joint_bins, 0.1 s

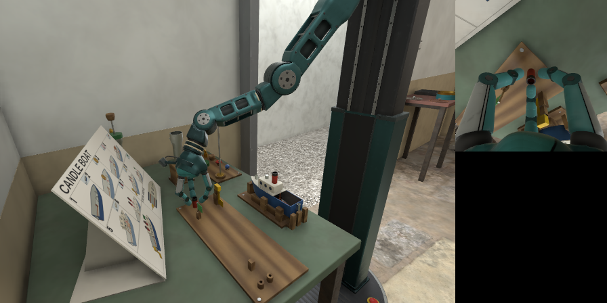R joints 25 30 41 37 -44 119, 543 -166 42, 1 1 -100, -97 -25 -1, 29, tips 0 -23 152, 20 11 152, -20 11 153. Torso joints 836. Base. Camera 811 435 460, -52 -77 -38, -82 57 -3

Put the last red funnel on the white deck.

128 128 128 128 128 128 40 128 131 128 125 126 128 132 126 128 128 128 128 128
